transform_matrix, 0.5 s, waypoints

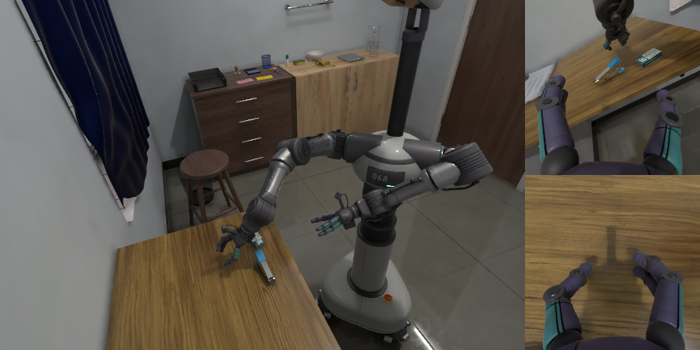R 538 -358 889, 53 -49 -69, -62 -78 8, 40, tips 0 -26 96, 8 25 97, -8 25 97. L 390 -134 951, 58 -78 -24, -77 -43 -48, 83, tips 0 50 96, 8 -49 97, -8 -49 97. Camera 944 37 1541, -70 -41 -58, -45 89 -9
right matrix: 0.578 -0.620 0.531 0.538 -0.385 -0.780 -0.493 -0.358 0.720 0.080 -0.690 0.889; gripper: 0.040; thumb: 0.000 -0.026 0.096; index: 0.008 0.025 0.097; middle: -0.008 0.025 0.097
left matrix: -0.268 -0.766 0.584 0.390 -0.462 -0.430 -0.776 -0.134 0.845 -0.478 -0.239 0.951; gripper: 0.083; thumb: 0.000 0.050 0.096; index: 0.008 -0.049 0.097; middle: -0.008 -0.049 0.097

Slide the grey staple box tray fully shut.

right matrix: 0.650 -0.499 0.573 0.440 -0.309 -0.862 -0.401 -0.322 0.695 0.084 -0.715 0.895; gripper: 0.071; thumb: 0.000 -0.042 0.096; index: 0.008 0.041 0.097; middle: -0.008 0.040 0.097
left thumb: 0.000 0.051 0.096
